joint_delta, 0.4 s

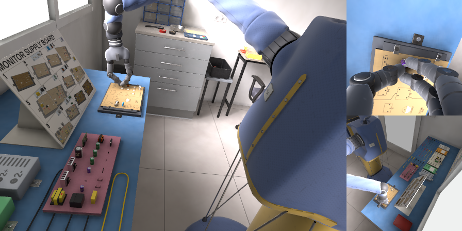R joints 122 45 -135 103 -73 25 -58, 709 -398 47, -19 -1 -98, -93 -31 18, 0, tips 0 -10 175, 15 11 178, -15 1 174. Torso joints 577. Camera 427 577 531, 0 -84 -53, -98 -11 17

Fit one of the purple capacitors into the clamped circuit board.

R494496492496510499500500t500515493i500479490m500493496
